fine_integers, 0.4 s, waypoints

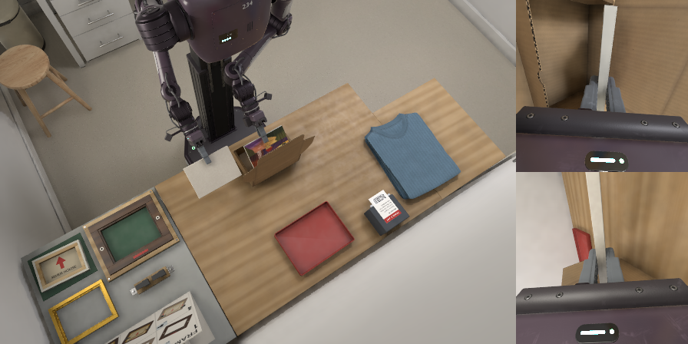R 302 -243 155, 84 0 -54, -54 0 -84, 11. L 332 -3 139, 77 0 -63, 63 0 77, 11. Base. Camera 853 -415 1479, -29 22 -93, 53 85 4
30220,-24268,15505,-16232,16144,-8791,1110,33237,-265,13931,16947,16927,8038,1085,0,0,0

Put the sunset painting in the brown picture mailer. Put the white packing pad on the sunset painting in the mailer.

30285,-24276,15490,-16239,16141,-8803,0,34329,-257,8594,17295,17192,7599,4085,-4,6,-1
